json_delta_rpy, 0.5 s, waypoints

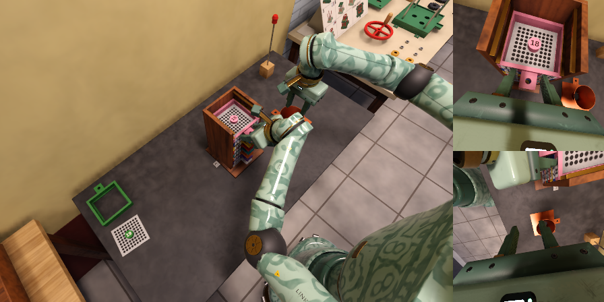R 535 -182 299, -1 1 -100, 100 1 -1, 42. L 600 -50 229, 64 0 -76, -1 -100 -1, 51. Base. Camera 344 296 895, 35 -32 -88, -69 -72 -1

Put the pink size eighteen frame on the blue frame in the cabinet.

{"right": {"position": {"x": 0.1, "y": 0.2, "z": 0.0}}, "left": {"position": {"x": -12.7, "y": 0.6, "z": 16.4}, "rotation": {"roll": -0.3, "pitch": 0.0, "yaw": -0.1}, "grip": 0.49}, "base": {"forward": 0.2, "left": 0.0, "turn_left": 0.0}}
